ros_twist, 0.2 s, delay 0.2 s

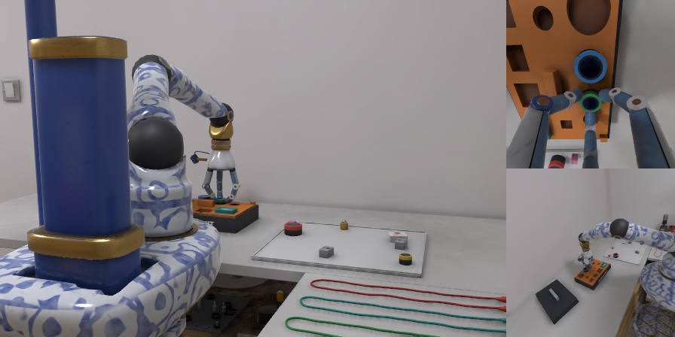R 620 98 66, -1 2 -100, 84 -54 -2, 30, tips 0 -22 147, 20 11 146, -21 12 146. Base. Camera -862 -522 401, 93 32 -15, 33 -94 -1

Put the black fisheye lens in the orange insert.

twist: {linear: {x: 0.000, y: 0.000, z: 0.000}, angular: {x: 0.00, y: 0.00, z: 0.00}}
gripper: {position: 0.036}
thumb: {thumb_x: 0.000, thumb_y: -0.010, thumb_z: -0.001}
index: {index_x: 0.007, index_y: 0.001, index_z: 0.000}
middle: {middle_x: -0.007, middle_y: 0.001, middle_z: 0.001}
cmd_vel: {linear: {x: 0.000, y: 0.000}, angular: {z: 0.00}}
